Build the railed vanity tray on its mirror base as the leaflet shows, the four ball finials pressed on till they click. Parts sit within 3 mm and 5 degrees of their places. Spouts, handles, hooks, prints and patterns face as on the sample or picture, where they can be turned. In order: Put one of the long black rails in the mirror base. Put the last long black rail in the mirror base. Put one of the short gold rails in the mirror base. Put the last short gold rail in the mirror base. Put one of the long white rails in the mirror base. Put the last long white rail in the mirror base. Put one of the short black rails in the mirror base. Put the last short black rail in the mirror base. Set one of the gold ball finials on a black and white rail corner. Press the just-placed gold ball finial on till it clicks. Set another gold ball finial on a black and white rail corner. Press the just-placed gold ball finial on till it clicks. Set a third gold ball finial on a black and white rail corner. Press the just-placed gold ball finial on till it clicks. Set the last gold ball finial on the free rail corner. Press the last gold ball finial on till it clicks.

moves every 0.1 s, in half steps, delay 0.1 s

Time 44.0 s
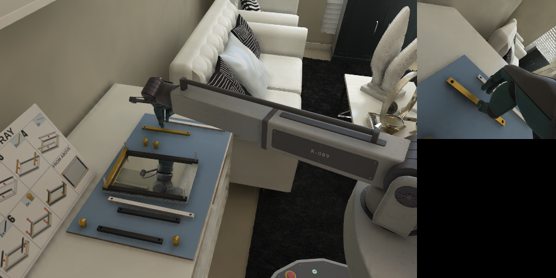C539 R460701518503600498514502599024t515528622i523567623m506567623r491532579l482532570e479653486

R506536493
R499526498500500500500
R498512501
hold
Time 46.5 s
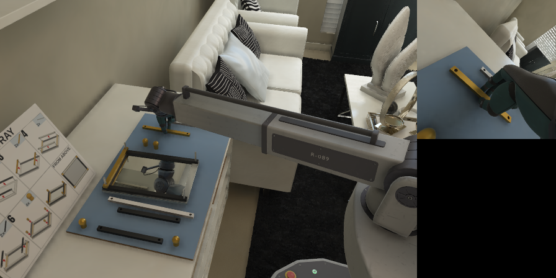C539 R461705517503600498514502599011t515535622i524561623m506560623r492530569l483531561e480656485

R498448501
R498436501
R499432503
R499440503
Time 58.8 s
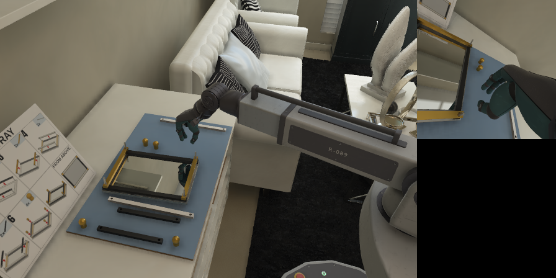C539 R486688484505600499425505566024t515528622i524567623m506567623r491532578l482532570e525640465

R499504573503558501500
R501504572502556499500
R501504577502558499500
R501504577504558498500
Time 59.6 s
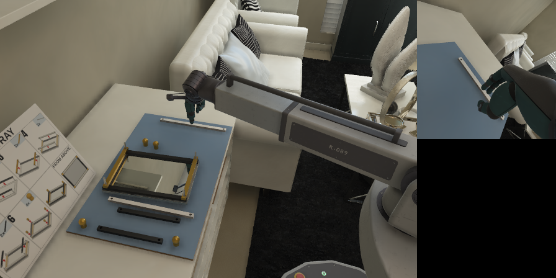C539 R487689517502600497499503600024t515528622i524567623m506567623r491532578l482532570e507643487

R500540571501530497500
R499542549502516499500
R498528525
hold
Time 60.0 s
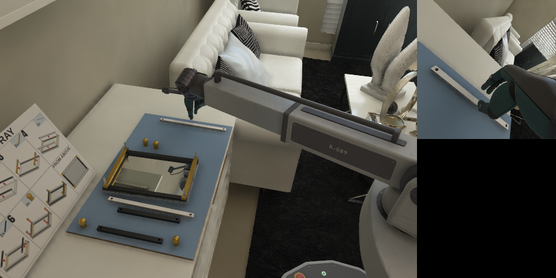C539 R487696530502600498518502598024t515528622i524567623m506567623r491532578l482532570e503649497

hold
hold
R498524492499500498500
R498542486
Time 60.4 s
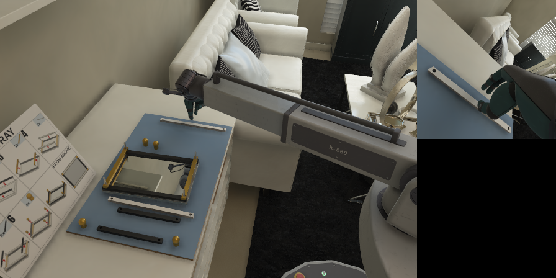C539 R487698530502600498518502598024t515528622i524567623m506567623r491532578l482532570e503650496

R497546488
R497540495
R497524499
R498510501
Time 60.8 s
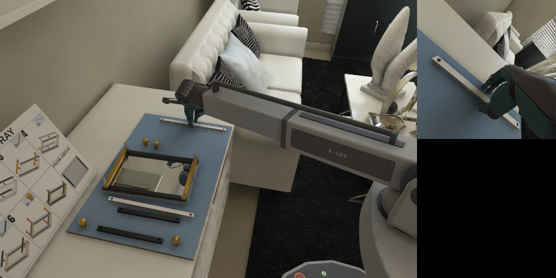C539 R487705528503600498518502598024t515528622i524567623m506567623r491532578l482532570e503657494

hold
Rt500503500i500497500m500497500
Rt500504500i500496500m500496500
Rt500504500i500496500m500496500
Rt500504500i500495499m500496500
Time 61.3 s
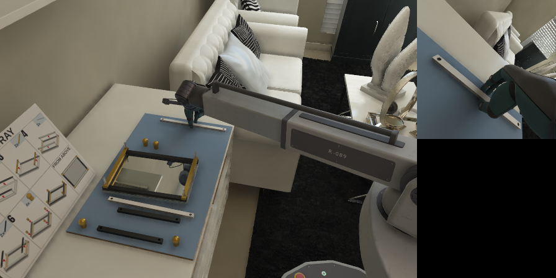C539 R487705528503600498518502598017t515531622i524564623m506563623r491532578l482532570e503657494

Rt500504500i500496499m500496500
Ri500496499m500496500
Rt500504500i500503500m500496500
Rt500501500m500499500
Rt501506498i499501500m500498499r500499497l501500498
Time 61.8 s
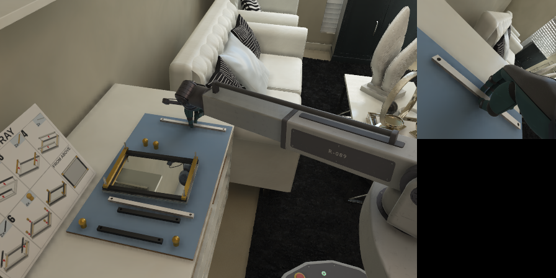C539 R487705528503600498518502598012t515534622i524562622m506560623r491532578l482532570e503657494

Rr500499496l501499496
Ri499497500m500496498r500499496
Ri500498500r500499496l501499496
Rr500499496l501499496
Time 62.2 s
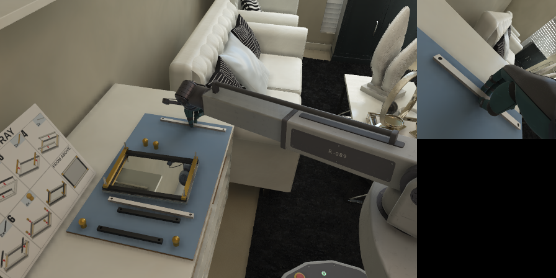C539 R487705528503600498518502598011t515535622i523562622m506560623r492531575l482531566e503657494

Rr500499496
Rr500499496l501500497
R499508503t500504499r500499496
R499514503
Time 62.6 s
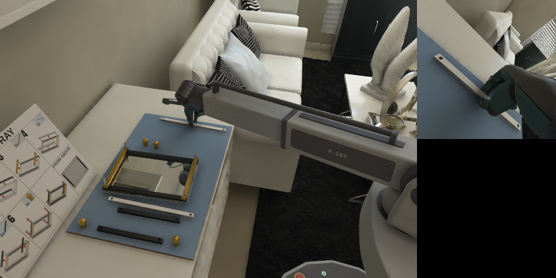C539 R487705528503600498518502598011t516535622i523562622m506560623r492529571l483531562e503657494

R498516501
Rr500500497
R496506502
R496492502
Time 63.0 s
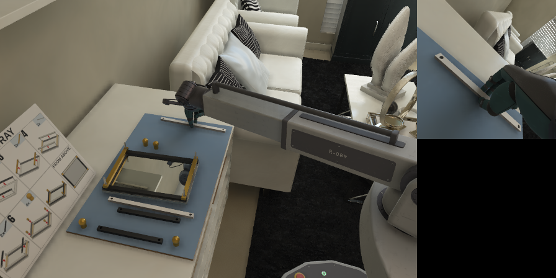C539 R487706528503600498518502598011t515535622i523562622m506560623r492529569l483531561e503657494

R498468501
R501442502
R494424492
R484418475499498498500
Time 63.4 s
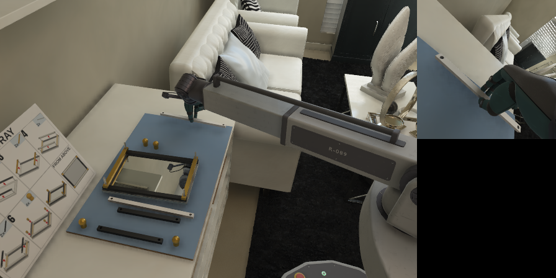C539 R487694527503600498518502598011t516535622i523562622m506560623r492529569l483531561e503647494

R471438447
R457470417500496500500
R446494399498494501500
R444502394497494499500
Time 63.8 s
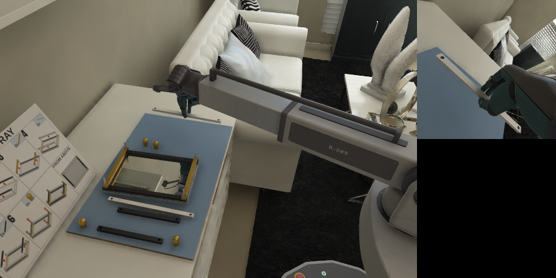C539 R479685511503600498516502599011t516535622i523562622m506560623r492529569l483531561e497639480

R444504394497494499500
R446504393497492499500t499505498
R450504402497494499500
R453506409497496499500
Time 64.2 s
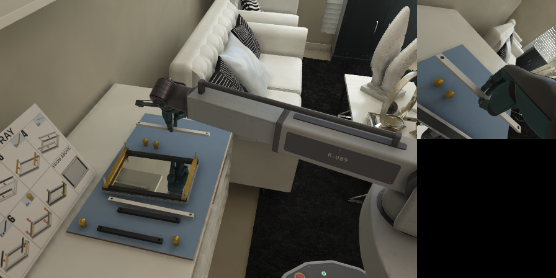C539 R468685488503600497511503599011t515535622i523562622m506560623r492529569l483531561e488638461

R459512426497496499500
R471518447
R481516469498500501500
R490510487
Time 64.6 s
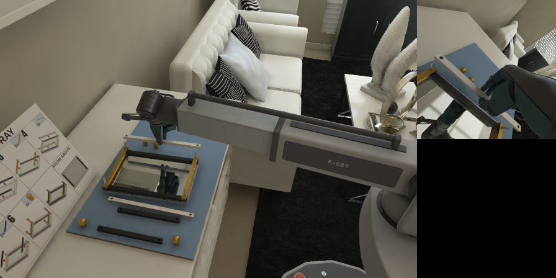C539 R462687476504600496510503599011t515535622i523562622m506560623r492529569l483531561e483640450

hold
hold
R496506500500496500500
R493508499501494502500
